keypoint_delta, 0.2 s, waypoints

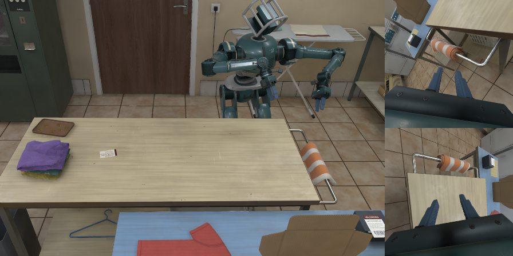R 494 1006 1676, 34 75 -57, 17 -65 -74, 50. L 782 1088 1702, -20 59 -78, -34 71 62, 30. Base. Camera 2050, 2 59 81, 100 -3 0

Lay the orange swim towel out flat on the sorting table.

R500499500 L515540495487481487493479493 B500500500
